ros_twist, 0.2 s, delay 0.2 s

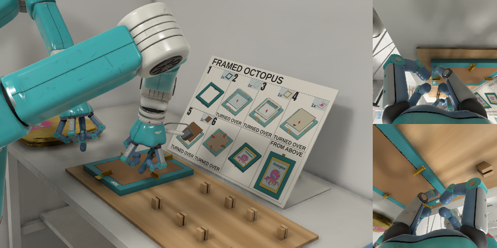R 450 -94 820, -9 13 -99, -95 -31 4, 6, tips 0 0 123, 20 0 91, 0 20 91, -19 0 91. L 369 77 822, 6 -34 -94, 58 77 -24, 6, tips 0 0 123, 19 0 91, 0 -20 91, -19 0 91. Base. Camera -22 -1038 1300, 50 80 -33, 86 -51 7

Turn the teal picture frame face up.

right_twist: {linear: {x: -0.053, y: -0.044, z: 0.004}, angular: {x: 0.17, y: 0.25, z: -1.04}}
right_gripper: {position: 0.006}
right_thumb: {thumb_x: 0.000, thumb_y: 0.000, thumb_z: 0.000}
right_index: {index_x: 0.000, index_y: 0.000, index_z: 0.000}
right_middle: {middle_x: 0.000, middle_y: 0.000, middle_z: 0.000}
right_ring: {ring_x: 0.000, ring_y: 0.000, ring_z: 0.000}
left_twist: {linear: {x: 0.000, y: 0.000, z: 0.000}, angular: {x: 0.00, y: 0.00, z: 0.00}}
left_gripper: {position: 0.006}
left_thumb: {thumb_x: 0.000, thumb_y: 0.000, thumb_z: 0.000}
left_index: {index_x: 0.000, index_y: 0.000, index_z: 0.000}
left_middle: {middle_x: 0.000, middle_y: 0.000, middle_z: 0.000}
left_ring: {ring_x: 0.000, ring_y: 0.000, ring_z: 0.000}
cmd_vel: {linear: {x: 0.000, y: 0.000}, angular: {z: 0.00}}
